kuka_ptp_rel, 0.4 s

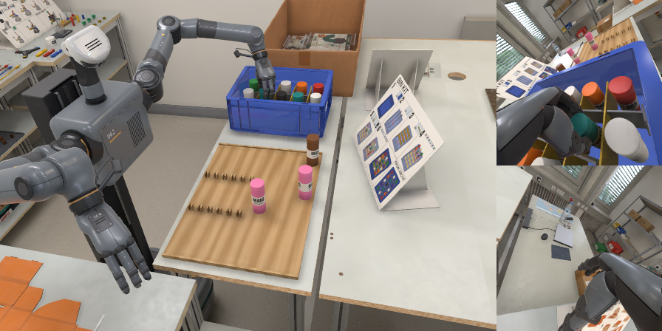R joints 77 119 -58 96 -85 78 -150, 481 -479 1228, -1 1 -100, 87 -49 -1, 96, tips 17 -13 122, 29 106 123, 6 107 125, -18 107 121. L joints 74 122 -91 91 148 -66 -76, 395 580 1024, 1 -1 -100, -70 72 -2, 36, tips 16 -19 123, 26 -72 125, 6 -71 124, -14 -42 57. Torso joints 653. Camera 957 -864 1895, -33 70 -63, 93 36 -8

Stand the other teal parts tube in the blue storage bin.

R: PTP_REL {A1 0.00, A2 -0.11, A3 0.04, A4 -0.04, A5 -0.08, A6 0.06, A7 0.05}
L: PTP_REL {A1 -0.32, A2 -0.41, A3 -0.63, A4 -0.16, A5 0.38, A6 0.69, A7 -0.72}
L: GRIP(21.0)
L: SET_thumb({thumb_x -0.6, thumb_y 4.9, thumb_z 1.4})
L: SET_index({index_x 0.5, index_y -2.4, index_z 0.4})
L: SET_middle({middle_x 0.0, middle_y -1.6, middle_z 0.3})
